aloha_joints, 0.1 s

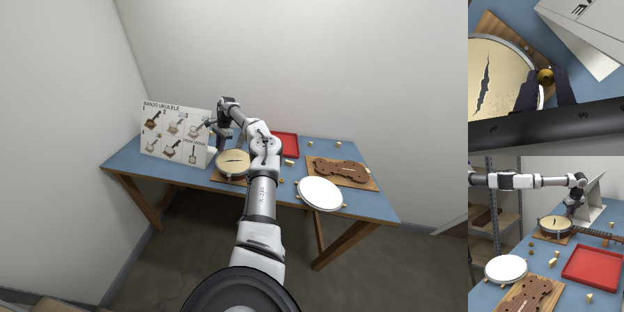R joints 14 96 -98 44 -66 93 76, 884 143 94, -18 18 -97, 71 70 0, 22. Torso joints 659. Base. Camera 254 8 598, 75 7 -66, 9 -100 0
[0.237, 1.671, -1.703, 0.775, -1.151, 1.618, 1.324, 0.20, 0.659, 0.000, 0.000, 0.000]

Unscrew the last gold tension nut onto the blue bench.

[0.238, 1.671, -1.700, 0.778, -1.152, 1.611, 1.321, 0.34, 0.659, 0.000, 0.000, 0.000]
